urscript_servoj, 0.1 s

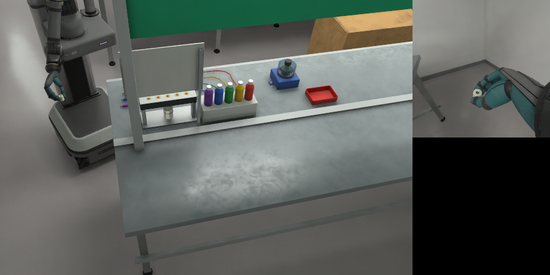R joints 10 29 -24 131 -12 -35 78, 472 -224 79, 68 20 -70, 28 -96 0, 11, tips 13 26 105, 20 50 105, 5 51 105. Torso joints 487. Base. Camera 1863 -478 1249, -54 41 -74, 57 82 3
servoj([0.1691, 0.5039, -0.4210, 2.2934, -0.2125, -0.6133, 1.3651])
rq_move(219)
set_thumb([0.013, 0.026, 0.105])
set_index([0.020, 0.050, 0.105])
set_middle([0.005, 0.051, 0.105])
set_torso([0.487])
set_base([0.000, 0.000, 0.0000])

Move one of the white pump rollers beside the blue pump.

rq_move(255)
set_thumb([0.013, 0.038, 0.102])
set_index([0.019, 0.044, 0.103])
set_middle([0.005, 0.045, 0.103])
set_base([0.002, 0.055, -0.0668])
